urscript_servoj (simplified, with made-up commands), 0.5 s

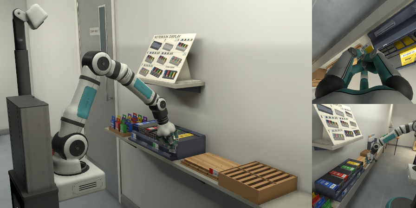R joints -9 18 111 -7 33 15, 621 70 89, 32 -2 -95, 95 -1 32, 2, tips 0 -2 143, -14 4 118, 6 11 148, -6 11 148, 20 7 92. Torso joints 559. Base. Camera -347 -1274 637, 54 82 -19, 84 -55 -2
servoj([-0.1537, 0.3113, 1.9359, -0.1259, 0.5742, 0.2639])
rq_move(252)
set_thumb([0.000, -0.002, 0.143])
set_index([-0.014, 0.004, 0.118])
set_middle([0.006, 0.011, 0.148])
set_ring([-0.006, 0.011, 0.148])
set_little([0.020, 0.007, 0.092])
set_torso([0.559])
set_base([0.000, 0.000, 0.0000])

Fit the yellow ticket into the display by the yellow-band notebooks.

servoj([-0.3136, 0.3892, 1.8807, -0.3118, 0.5151, 0.5580])
rq_move(255)
set_thumb([0.000, 0.005, 0.138])
set_index([-0.017, 0.005, 0.113])
set_middle([0.001, 0.005, 0.145])
set_ring([-0.002, 0.004, 0.144])
set_little([0.020, 0.007, 0.094])
set_base([0.000, 0.000, 0.0002])
